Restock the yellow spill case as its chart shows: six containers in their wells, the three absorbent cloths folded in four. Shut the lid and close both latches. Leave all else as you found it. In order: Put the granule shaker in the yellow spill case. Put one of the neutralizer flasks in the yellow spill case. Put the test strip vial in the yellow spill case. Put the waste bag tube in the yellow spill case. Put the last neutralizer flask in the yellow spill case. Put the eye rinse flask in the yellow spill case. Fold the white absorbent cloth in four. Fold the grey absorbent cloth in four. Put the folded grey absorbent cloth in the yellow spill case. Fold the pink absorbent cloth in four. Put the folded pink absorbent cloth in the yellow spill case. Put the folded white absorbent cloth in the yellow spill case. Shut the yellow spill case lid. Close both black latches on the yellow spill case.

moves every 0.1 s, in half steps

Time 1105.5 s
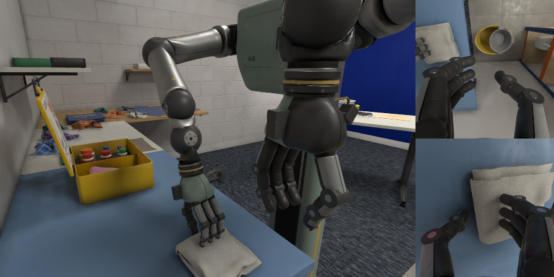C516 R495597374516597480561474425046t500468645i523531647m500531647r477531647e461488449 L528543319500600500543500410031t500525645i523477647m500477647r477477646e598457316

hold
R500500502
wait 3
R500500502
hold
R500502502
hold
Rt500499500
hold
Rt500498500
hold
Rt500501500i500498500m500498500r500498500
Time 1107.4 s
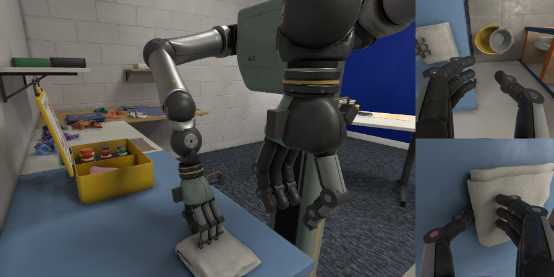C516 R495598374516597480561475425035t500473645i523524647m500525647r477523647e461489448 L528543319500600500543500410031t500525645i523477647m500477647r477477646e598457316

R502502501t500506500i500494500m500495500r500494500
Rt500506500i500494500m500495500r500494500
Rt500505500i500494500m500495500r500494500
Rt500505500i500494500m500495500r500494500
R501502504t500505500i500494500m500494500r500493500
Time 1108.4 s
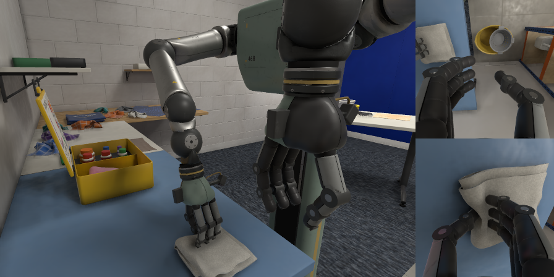C516 R496599374516597479561474425012t500483646i523510647m500512648r477509648e461489448 L528543319500600500543500410031t500525645i523477647m500477647r477477646e598457316

Rt500502499i500493499m500497499r500493499
R499504504i500493499m500498499r500498499
Rt500511496i500495497m500494497r500495497
Rt500519492i500491495m500489496r500491495
Rt500525488i500488493m500486494r500487494
R499502504i500489495
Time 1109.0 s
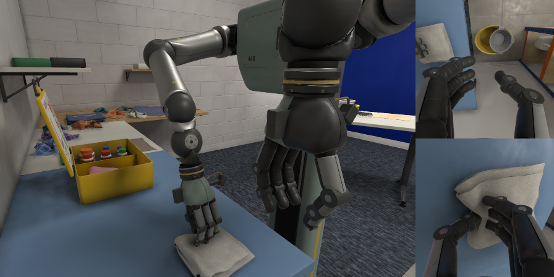C516 R496599374516597479561474425007t500487644i523504645m500512647r477505645e461490448 L528543319500600500543500410031t500525645i523477647m500477647r477477646e598457316

Rt500520490r500490496
Ri500493497
hold
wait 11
R500492502
R502484500502500501500
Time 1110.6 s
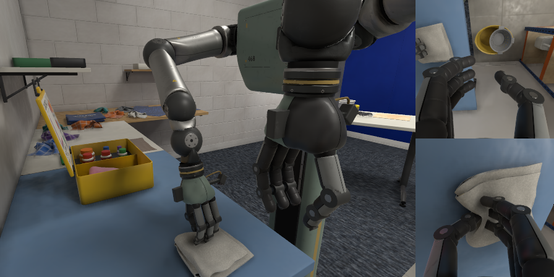C516 R496597374516597480561474425006t500488644i523502644m500512647r477503645e461489448 L528543319500600500543500410031t500525645i523477647m500477647r477477646e598457316

R503470497505500503500
R507454496507500504500m500486495
R507444496507498504500
R504438499507498504500
R499434502508494506500
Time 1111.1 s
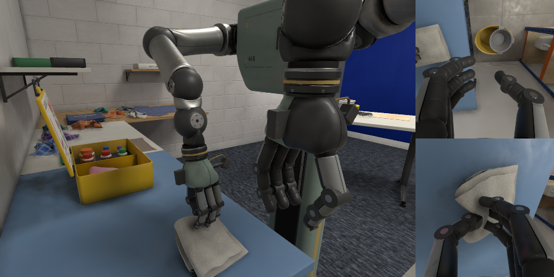C516 R496584373512598486563482424006t500489644i523500643m500512647r477501645e462481445 L528543319500600500543500410031t500525645i523477647m500477647r477477646e598457316

R496434507506488507500e506446490
R494436510505486505500e504446491
R491436512505486503500
R489438515505486503500
R485438516503486505500
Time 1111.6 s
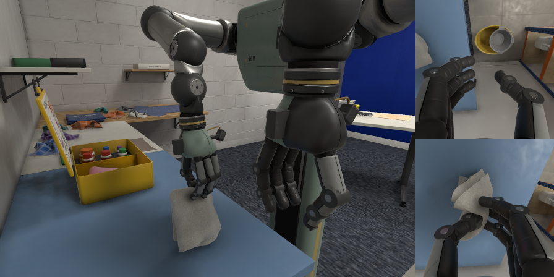C516 R494567375509599492573488432005t500489644i523500643m500512647r477501645e462467445 L528543319500600500543500410031t500525645i523477647m500477647r477477646e598457316

R482442521503484505500
R477444526505484503500
R470452532505482503500
R465460535503478503500
R460466538501476504500e486460530
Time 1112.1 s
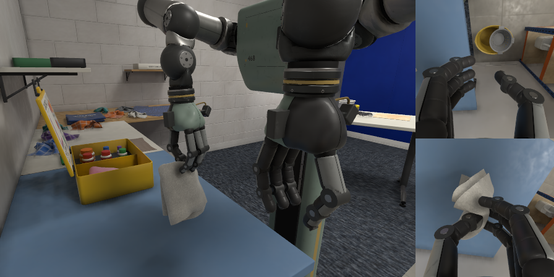C516 R486554382507600496584492446005t500489644i523500643m500512647r477501644e459456450 L528543319500600500543500410031t500525645i523477647m500477647r477477646e598457316

R459474543501476504500
R457478543501478504500
R455478543500478502500
R453478544500478502500
R455480543503478503500
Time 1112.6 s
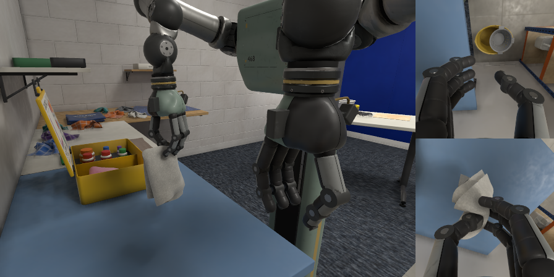C516 R473548394505600497594494465005t500490644i523500643m500512647r477501644e454448461 L528543319500600500543500410031t500525645i523477647m500477647r477477646e598457316

R457480543503478503500
R457478543501478504500
R455478543501480504500
R455480545500480502500e492476537
R455480545500478502500
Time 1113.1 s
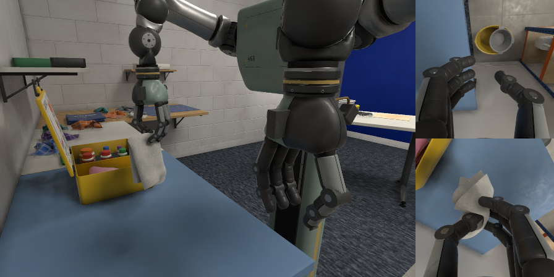C516 R461543405503600499599497484005t500490644i523500643m500512648r477501644e450442473 L528543319500600500543500410031t500525645i523477647m500477647r477477646e598457316

R457480543501478504500
R462480538501482504500
R467484532500484502500
R475488526500488502500
R484492520502492501500
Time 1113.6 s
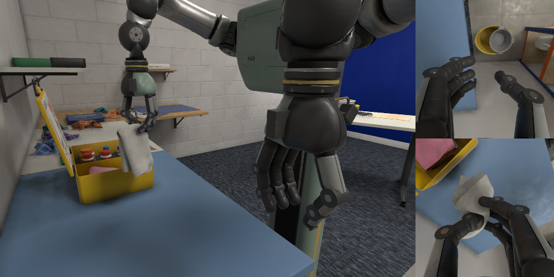C516 R452539413501600500600499499005t500490643i523500643m500512648r477501644e449438482 L528543319500600500543500410031t500525645i523477647m500477647r477477646e599457316

R493494512
hold
hold
hold
hold
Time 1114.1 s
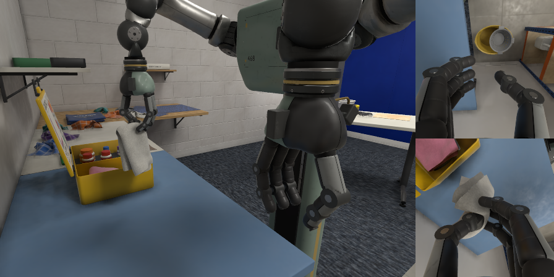C516 R451539414501600501600499500005t500490643i523500643m500512648r477501644e449437482 L528543319500600500543500410031t500525645i523477647m500477647r477477646e599457316

hold
R500498502498498500500
hold
hold
hold
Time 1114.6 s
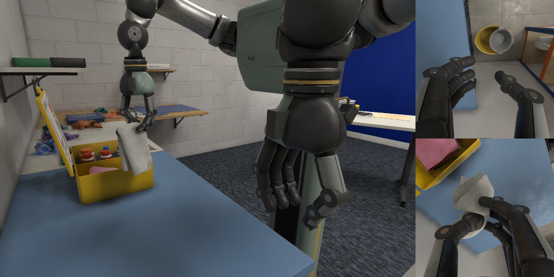C516 R451539414500600500600500501005t500490643i523500643m500512648r477501644e449437483 L528543319500600500543500410031t500525645i523477647m500477647r477477646e599457316

hold
R501500504
hold
hold
hold
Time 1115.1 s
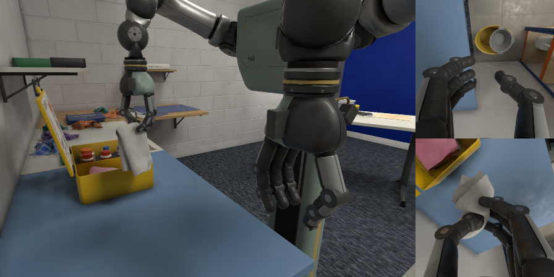C516 R451539414500600500600500501005t500490643i523500643m500512648r477501644e449437483 L528543319500600500543500410031t500525645i523477647m500477647r477477646e599457316

hold
hold
hold
hold
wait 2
R496498507499498502500t500514493i500498499m500487495r500496498
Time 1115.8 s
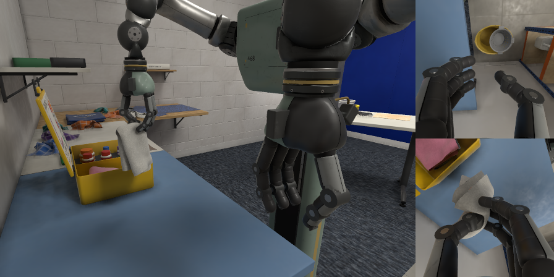C516 R451539414500600500600500501005t500490643i523500643m500512648r477501644e449437483 L528543319500600500543500410031t500525645i523477647m500477647r477477646e599457316

R487498515499496504500t500511495i500499500m500488496r500497499
R479498523497492507500t500509496i500500501m500489496r500498499
R472496529497488507500t500508497i500501501m500490497r500499500 L501496504
R467496534496484509500t500507497
R462498538496484511500e498490537
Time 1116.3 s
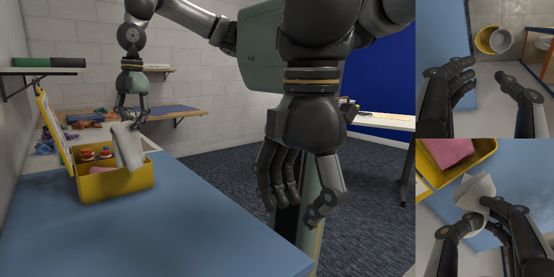C516 R443538421494600497599507512006t500489644i523501644m500513648r477502645e448436490 L528543319500600500543500410031t500525645i523477647m500477647r477477646e599457316

R460498538496484511500t500507497e499490539
R460498538494482512500i500501500r500499499e498494544
R460498540494482512500t500506497m500491496
R458498541497482513500t500506498m500491497
R460498540497484513500
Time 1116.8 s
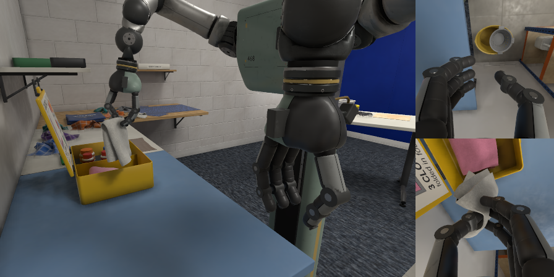C516 R432538431484598492594518527006t500489644i523502644m500513648r477503645e448434502 L528543319500600500543500410031t500525645i523477647m500477647r477477646e599457316

R460498538494484512500
R460498538494480512500e497516556
R460500540495480514500e493530559
R458502541495484515500e494538561
R458504539495490515500e495540557
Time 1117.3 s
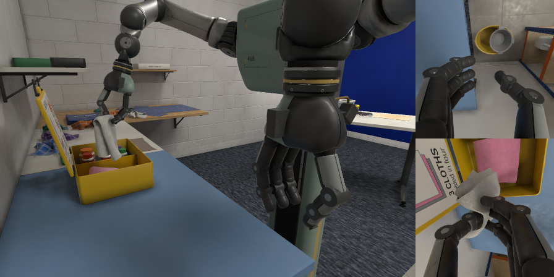C516 R420539441474595484586530541006t500489644i523503645m500512648r477503645e447440518 L528543319500600500543500410031t500525645i523477647m500477647r477477646e599457316

R459508536493492516500
R459510534493492516500e502536553
R461518534494492518500e502546553
R464526531492492520500
R474536520493494516500
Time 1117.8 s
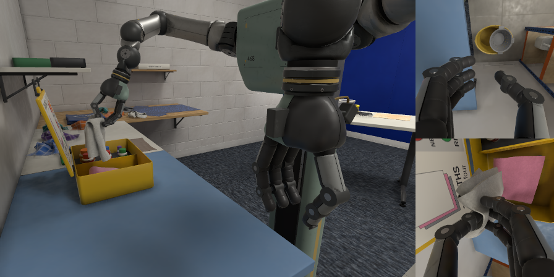C516 R409544449461589476577546545006t500489645i523503645m500512648r477503645e447451533 L528543319500600500543500410031t500525645i523477647m500477647r477477646e599457316

R483544514496498509500
R491544504497500505500e496534507
R496542501497500505500e496540507
R500530498497500505500e497530503
R500520500
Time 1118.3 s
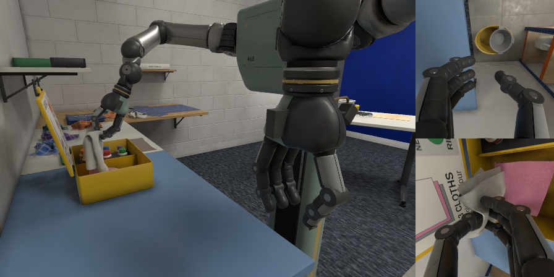C516 R407555449457586474574550544006t500489645i523503645m500512648r477503645e447460536 L528543319500600500543500410031t500525645i523477647m500477647r477477646e599457316

hold
R502502501
hold
hold
hold
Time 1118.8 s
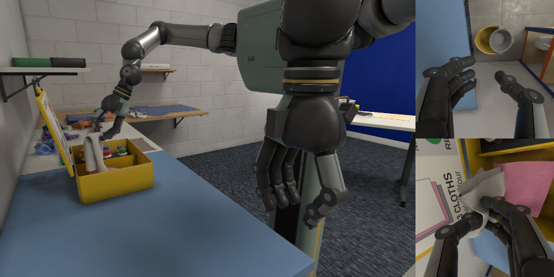C516 R407556449457586474574550544006t500489645i523503645m500512648r477503645e446461536 L528543319500600500543500410031t500525645i523477647m500477647r477477646e599457316

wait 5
R498500500
R493500497
R486502495
R482504492
R479510490
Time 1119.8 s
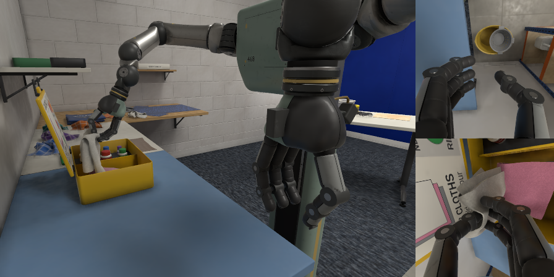C516 R404557448457586474574550544006t500489645i523503645m500512648r477503645e446461534 L528543319500600500543500410031t500525645i523477647m500477647r477477646e599457316

R482514492
R493520497
R505524503500500500500
R515522511501500498500
R522516515505500495500
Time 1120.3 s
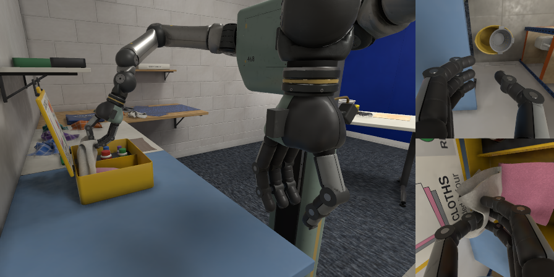C516 R403562448458587475575549545006t500489645i523503645m500512648r477503645e445464532 L528543319500600500543500410031t500525645i523477647m500477647r477477646e599457316

R524512517504500493500
R526510514504500493500
R524512515504500493500
R524514515506500490500
R524516515506500488500
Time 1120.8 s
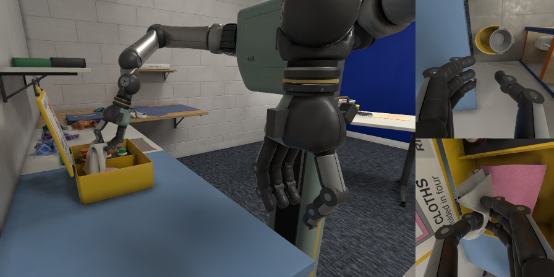C516 R409566452464591479578542547006t500489645i523503645m500512648r477503645e445464532 L528543319500600500543500410031t500525645i523477647m500477647r477477646e599457316

R524516515507500488500
R522516513507500488500
R522516513507500488500e493498481
R522518513507500488500e493500481
R519520512507500488500e493504481
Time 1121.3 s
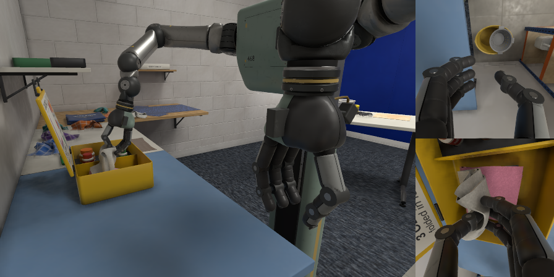C516 R415571455475596485582529549006t500489644i523503645m500512648r477503645e444464530 L528543319500600500543500410031t500525645i523477647m500477647r477477646e599457316

R519522512507500486500e493508477
R517522510509500486500e492506475
R515522511509500486500e492508475
R514524509508500484500e493506469
R514526509509500486500e492510467
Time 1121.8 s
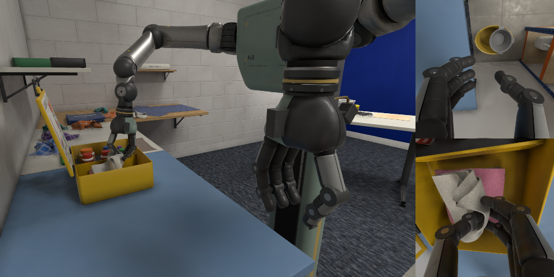C516 R420578458488599493585514550006t500489644i523503645m500513648r477503645e442466524 L528543319500600500543500410031t500525645i523477647m500477647r477477646e599457316

R512524507509500486500i500499500
R509522504507500488500
R505524505506500490500
R503518503504500493500
R502512501503500493500
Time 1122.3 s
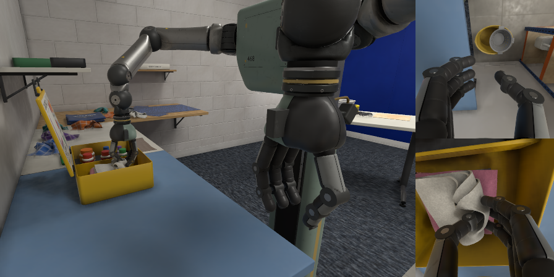C516 R422584459498600499586502551006t500489644i523503645m500513649r477503645e441469518 L528543319500600500543500410031t500525645i523477647m500477647r477477646e599457316

R502506501
hold
hold
hold
R500498502501500498500t500505498i500499500
R502498501505500495500t500500499i500505501m500496497r500504500
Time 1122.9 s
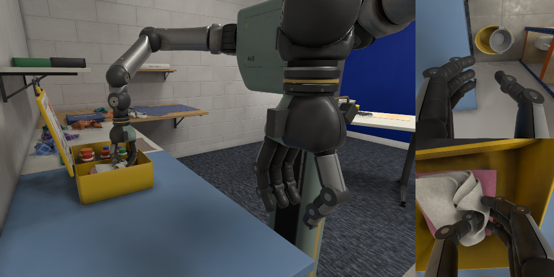C516 R422585459501600500586499551006t500490644i523503645m500513649r477503646e440470517 L528543319500600500543500410031t500525645i523477647m500477647r477477646e599457316

R502498501506500490500t500490500i500515501m500506498r500514501
R503500503507500488500t500484501i500518501m500512498r500521501
R503500503506500490500t500484501i500518501m500513499r500519501
R503498503504498493500m500509500
Rt500495500m500504500r500505500
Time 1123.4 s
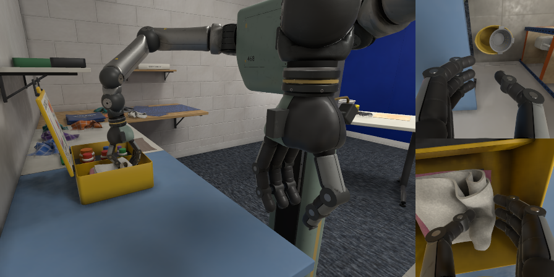C516 R422585460509599506585489551033t500474645i523524647m500525647r477525647e440470511 L528543319500600500543500410031t500525645i523477647m500477647r477477646e599457316

Rr500501500
hold
hold
hold
R502498501503502495500
R504498501506502490500
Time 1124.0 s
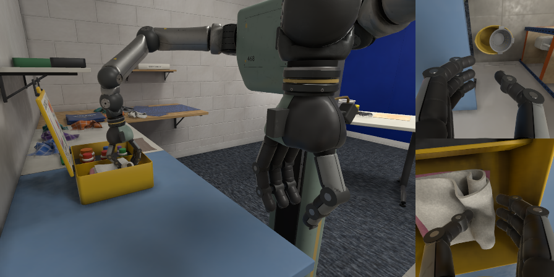C516 R423585460512599507585486550036t500473645i523526647m500526647r477526647e440470510 L528543319500600500543500410031t500525645i523477647m500477647r477477646e599457316

R505500503509500488500
R505500505510500483500
R508500506510500481500
R510500506510500481500
R510500506512500481500
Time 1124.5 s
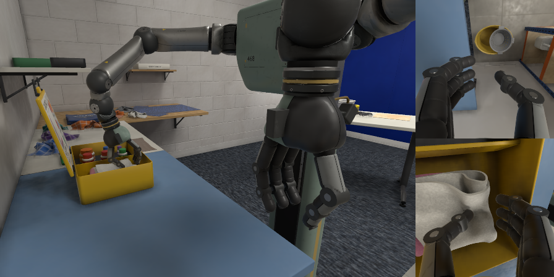C516 R425585461528595516582468548036t500473645i523526647m500526647r477526647e439472500 L528543319500600500543500410031t500525645i523477647m500477647r477477646e599457316

R508498506512500481500
R510498506510500481500
R510498506510500483500
R507498504509500486500
R507498504506500490500
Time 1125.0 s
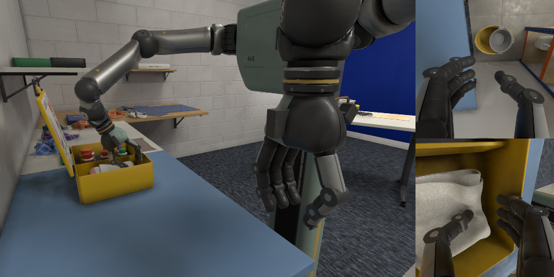C516 R426585462542587525575451544036t500473645i523526647m500526647r477526647e441477486 L528543319500600500543500410031t500525645i523477647m500477647r477477646e599457316

R505500503503500495500
hold
hold
hold
R500488502499500502500
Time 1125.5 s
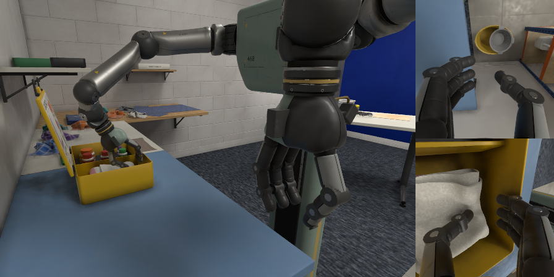C516 R427585462543587525575450544036t500473645i523526647m500526647r477526647e442478483 L528543319500600500543500410031t500525645i523477647m500477647r477477646e599457316

R499476502497500505500
R494460501496500507500
R494452501494500510500
R498444500493504514500
R502444501495510515500
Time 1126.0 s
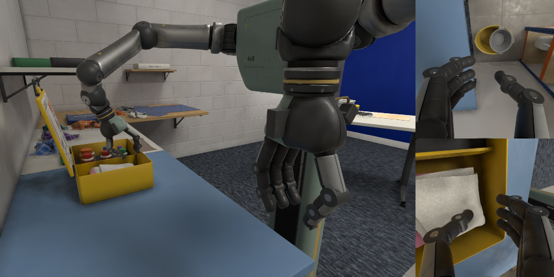C516 R425573461535591520580460544036t500473645i523526647m500526647r477526647e440469494 L528543319500600500543500410031t500525645i523477647m500477647r477477646e599457316

R503450503495518515500
R505460503496524517500
R507464504498526517500
R509462504498528517500e506474550
R509462504498528517500e508466543
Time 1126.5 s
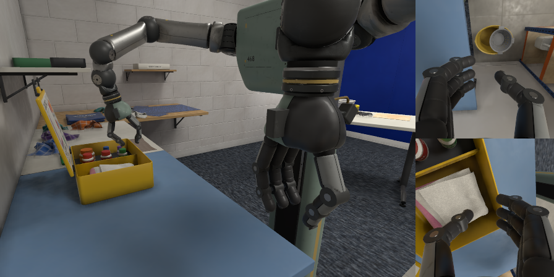C516 R427563461523597511594475525036t500473645i523526647m500526647r477526647e440461511 L528543319500600500543500410031t500525645i523477647m500477647r477477646e599457316

R512464506498526517500e509468539
R514464507498528517500e511472537
R516466507498528517500
R516470507497528515500
R516474507496528511500
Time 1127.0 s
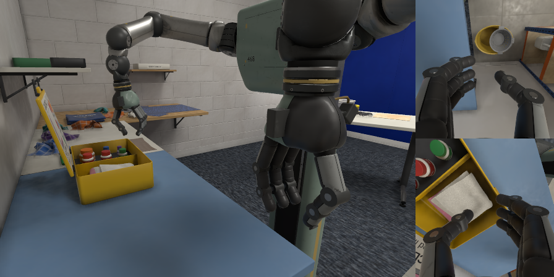C516 R430554462509599505600491500036t500473645i523526647m500526647r477526647e443454523 L528543319500600500543500410031t500525645i523477647m500477647r477477646e599457316

R514476507496530509500
R514480509496532507500
R516482508493532506500
R516482508493530506500
R516482508493530506500
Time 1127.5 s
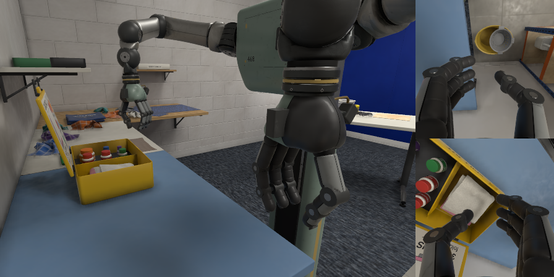C516 R434549464503600498596497471036t500473645i523526647m500526647r477526647e446454533 L528543319500600500543500410031t500525645i523477647m500477647r477477646e599457316

R518484506495532505500
R520486508495532505500
R518486508493530506500
R519484510493530506500
R519484510495530505500e510492516
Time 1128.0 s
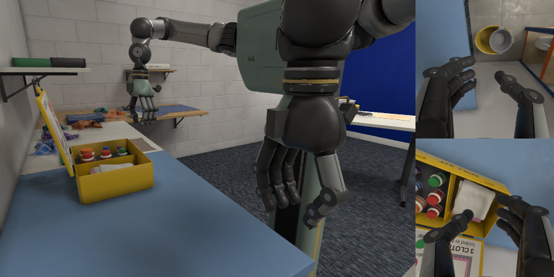C516 R438545465496600492583499444036t500473645i523526647m500526647r477526647e450455541 L528543319500600500543500410031t500525645i523477647m500477647r477477646e599457316

R516486507495528505500e507494513
R515490505495524505500e505502513
R512492506497518503500e504500507
R509494504499512502500
R505496503
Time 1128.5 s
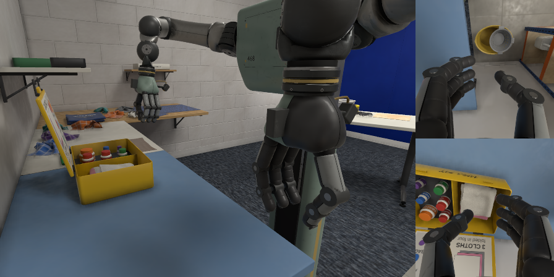C516 R441543466490599490572500430036t500473645i523526647m500526647r477526647e451454544 L528543319500600500543500410031t500525645i523477647m500477647r477477646e598457316

R502498501500502500500
hold
hold
R497492503500494502500t500501500i500498500m500498500r500498500
R488486503501490504500t500502500m500499500e502488500
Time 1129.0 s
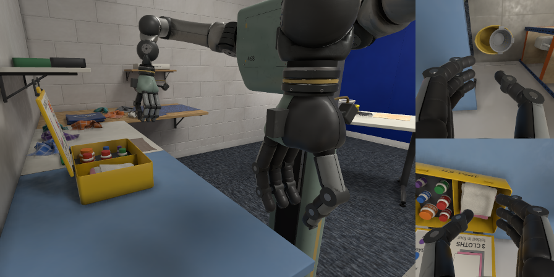C516 R440542466490599490573501432035t500473645i523525647m500525647r477525647e451454544 L528543319500600500543500410031t500525645i523477647m500477647r477477646e598457316

R480476501501484504500t500506499i500496499m500497499r500497499e505474497
R475470500501478506500t500501500i500499500m500499500r500499500e505474497
R469462501504474507500
R464458502504472509500
R462458503504470509500e505478497
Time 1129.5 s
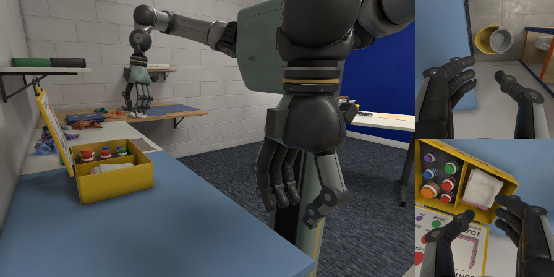C516 R431533466486599490587507450032t500475645i523524647m500524647r477524647e453448544 L528543319500600500543500410031t500525645i523477647m500477647r477477646e598457316

R461458501504470509500e507468496
R461458501504468509500e507470494
R461456499502468510500e507476496
R461458499502470510500
R459460499504470509500
